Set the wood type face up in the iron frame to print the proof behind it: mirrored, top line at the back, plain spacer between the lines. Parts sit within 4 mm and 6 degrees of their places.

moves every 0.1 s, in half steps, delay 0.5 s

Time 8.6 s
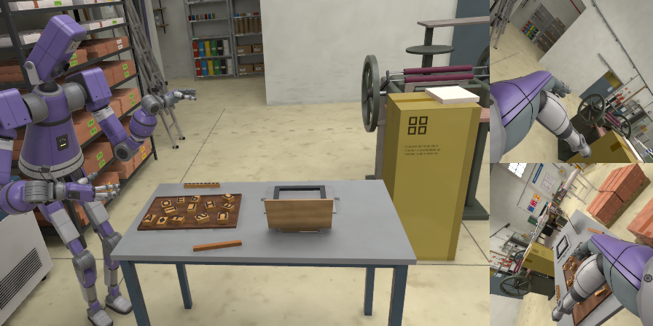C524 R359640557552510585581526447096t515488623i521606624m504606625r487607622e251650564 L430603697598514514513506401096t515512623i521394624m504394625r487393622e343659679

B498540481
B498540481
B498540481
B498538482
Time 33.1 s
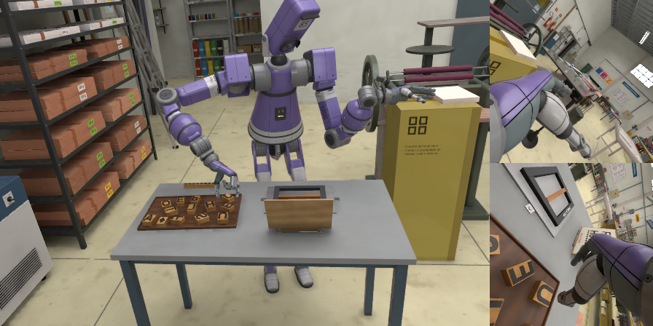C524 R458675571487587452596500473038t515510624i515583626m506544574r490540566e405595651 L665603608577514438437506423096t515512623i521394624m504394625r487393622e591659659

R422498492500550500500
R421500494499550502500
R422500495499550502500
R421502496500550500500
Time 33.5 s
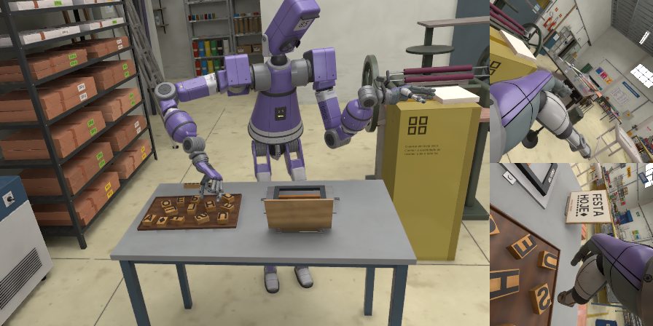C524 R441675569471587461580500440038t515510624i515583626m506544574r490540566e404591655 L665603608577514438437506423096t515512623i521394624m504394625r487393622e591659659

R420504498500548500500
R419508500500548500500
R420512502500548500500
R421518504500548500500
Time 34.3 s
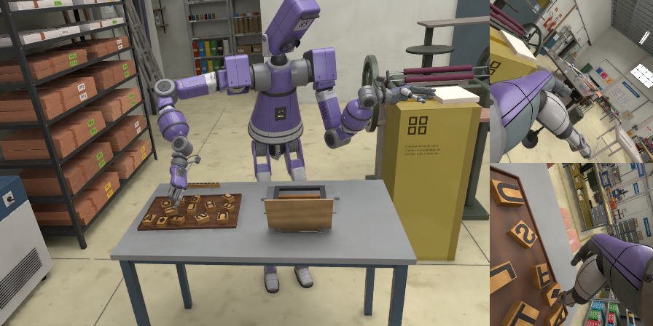C524 R406676569452587490520500402038t515510624i515583626m506544574r490540566e404590655 L665603608577514438437506423096t515512623i521394624m504394625r487393622e591659659

R465530503502522501500
R478520500499512502500
R492512502
R497502501
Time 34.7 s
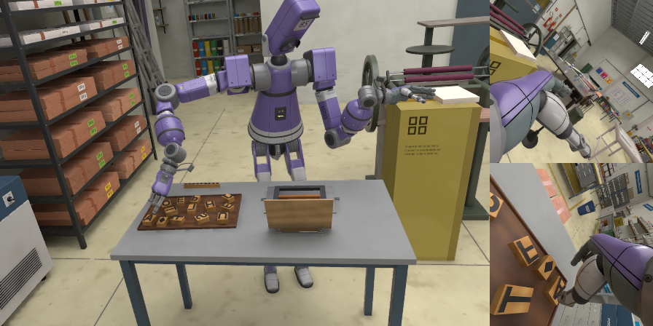C524 R390683571452587506487500401038t515510624i515583626m506544574r490540566e405596652 L665603608577514438437506423096t515512623i521394624m504394625r487393622e591659659

hold
R500500500
R500506500
R501516498502500501500
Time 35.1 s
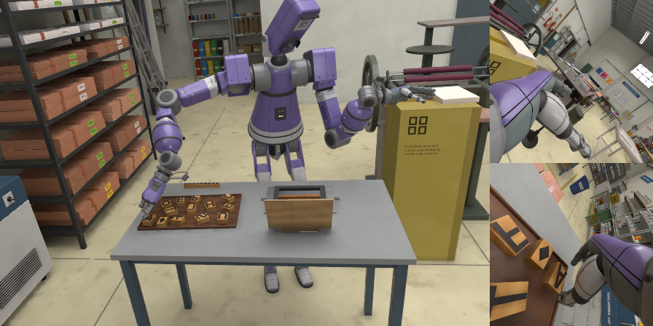C524 R384687571452587511476500403038t515510624i515583626m506544574r490540566e406600649 L665603608577514438437506423096t515512623i521394624m504394625r487393622e591659659

R502522497
R501522498
R500516500t500505500i500496500
R502510501
R500504500t500505500i500496500
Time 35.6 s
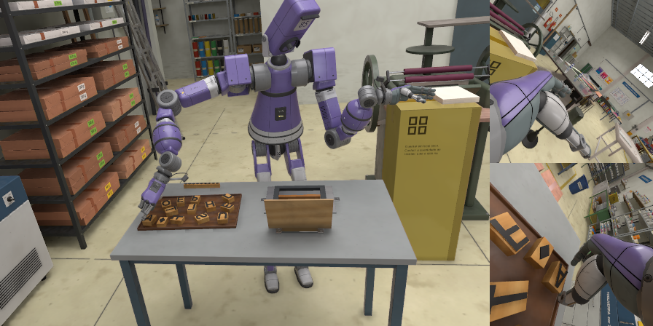C524 R384689571452587512476500403038t515510624i515583626m506544574r490540566e407601649 L665603608577514438437506423096t515512623i521394624m504394625r487393622e591659659

Rt500504500i500495500
Ri500495500
Rt500504500i500494500
hold
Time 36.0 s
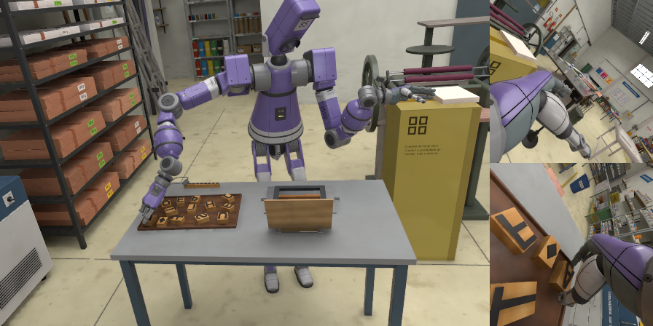C524 R384692571452587512476500403035t515513624i515581626m506544574r490540566e408603648 L665603608577514438437506423096t515512623i521394624m504394625r487393622e591659659

Rt501509499i501491499m501500497r500500498
Rt501513498i501487498r500500497
R500492500m500500497
R500476500t501515497i501485497m500500497r500500497
R503458499500498500500i502485497m500500497r500500497
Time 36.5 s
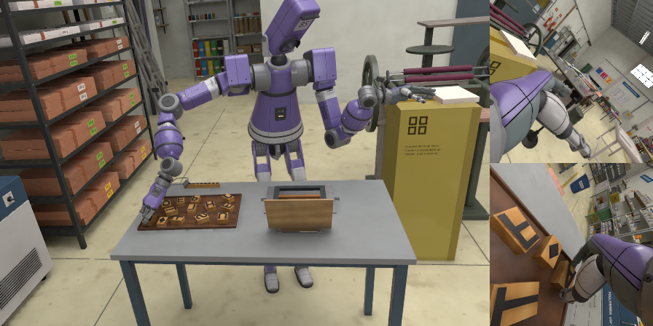C524 R384693571452587512476500403029t515516625i515576626m506544573r490540566e408603648 L665603608577514438437506423096t515512623i521394624m504394625r487393622e591659659

R511446498501494498500m500500497
R527448496501486498500m500500497r500500497
R544454491500476500500
R561466490500468500500m500500497r500501497
R574476489500460500500
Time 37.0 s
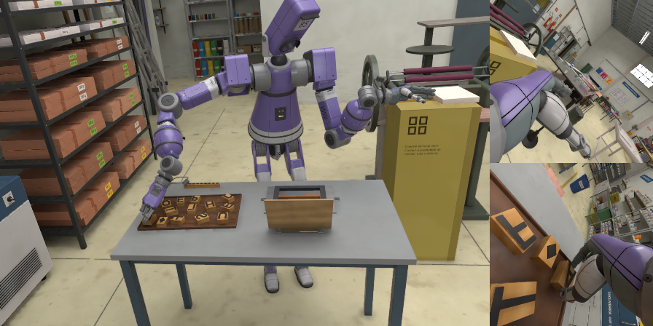C524 R385688571452587512477500403028t515517624i515576626m506544569r490540562e406600649 L665603608577514438437506423096t515512623i521394624m504394625r487393622e591659659

R584484488500454500500
R589488489500452500500m500501498r500501499
R589492491501452498500
R588496493501452498500
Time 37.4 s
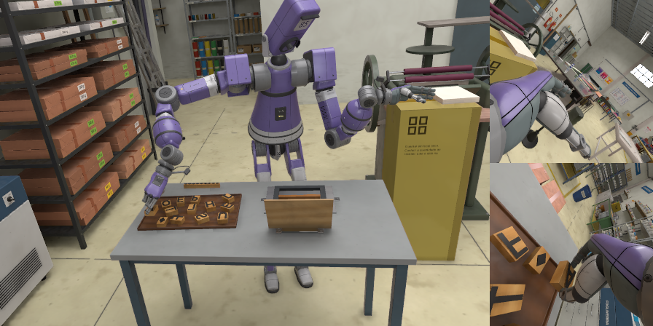C524 R392679569451587505490500401028t515517624i515575626m506544566r490540559e405593652 L665603608577514438437506423096t515512623i521394624m504394625r487393622e591659659

R587498495499450497500r500501499
R584500495499452497500
R586500496500450500500
R588500497500450500500
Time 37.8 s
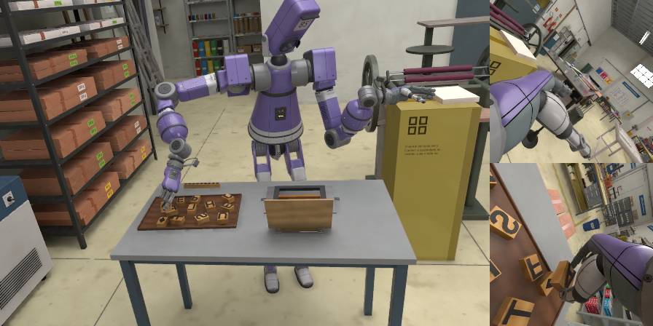C524 R412675566452587487528501404028t515517624i515575626m506545563r490542557e404592654 L665603608577514438437506423096t515512623i521394624m504394625r487393622e591659659

R587500499501452498500
R585500501501452498500
R583500501500450500500
R582500503500452500500
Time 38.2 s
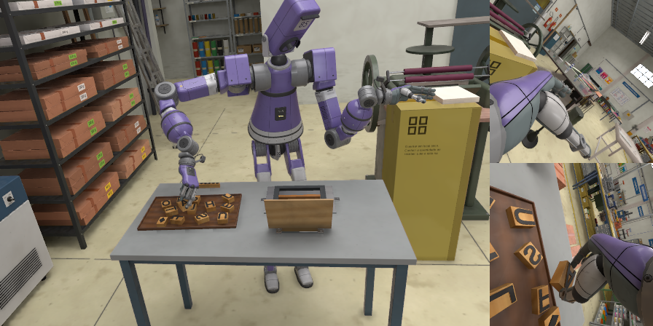C524 R431675564460587470561501420028t515517624i515575626m506545563r490543556e404593653 L665603608577514438437506423096t515512623i521394624m504394625r487393622e591659659

R582500503500452500500
R583500504500450500500e513512465
R584500507500450500500
R583500509500452500500
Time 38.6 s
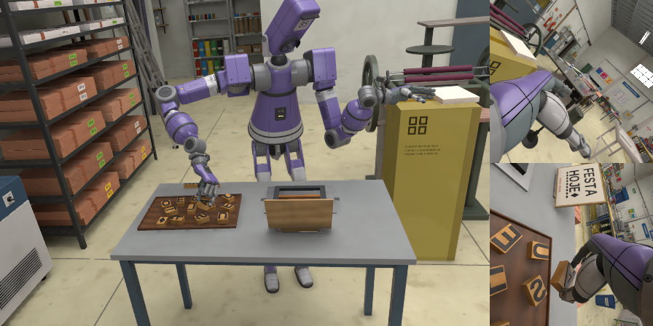C524 R450675564474587458585500447028t515517624i515575626m506545563r490543556e406596650 L665603608577514438437506423096t515512623i521394624m504394625r487393622e591659659

R583502511501450498500
R584500510501450498500
R582500510500450500500
R582500513500452500500
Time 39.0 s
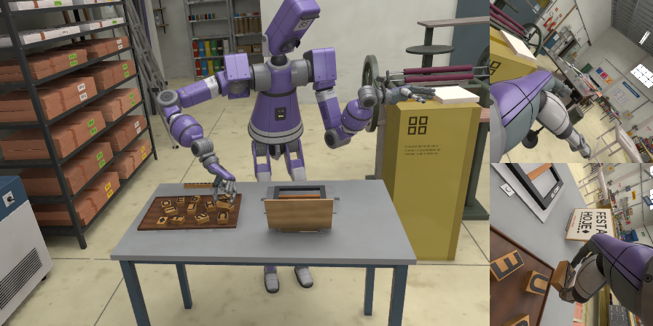C524 R469675564490587452598501481028t515517624i515575626m506545563r490543556e409600643 L665604608577514438437506423096t515512623i521394624m504394625r487393622e591659659

R582498513498452499500
R583500516501450498500
R583500516501450498500e551524447
R584500517500452500500
